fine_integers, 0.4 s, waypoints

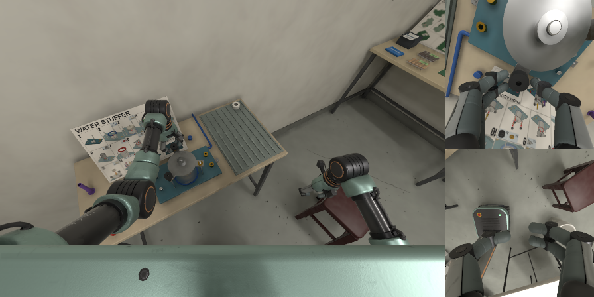R 351 -347 970, 1 0 -100, 7 -100 0, 26, tips 0 -22 130, 12 21 131, -12 21 131. L 578 227 958, 0 0 -100, -82 58 0, 35, tips 0 27 146, 12 -26 147, -12 -26 147. Base. Head 0 57. Camera 123 -1 1654, 54 0 -84, 0 -100 0
35067,-34719,96973,-31349,-1145,-115,2603,0,-2209,12957,1152,2103,13086,-1152,2104,13095,57835,22736,95774,14468,-27871,-60,3541,0,2660,14574,1151,-2604,14701,-1152,-2577,14675,0,0,0,7,10010

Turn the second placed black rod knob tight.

35077,-34731,96970,-31353,-1145,-118,2609,0,-2275,13025,1151,2114,13077,-1152,2124,13107,57800,22633,95801,25167,-18857,-51,3529,0,2634,14568,1152,-2615,14695,-1152,-2560,14702,-10,-17,-1,2,10010
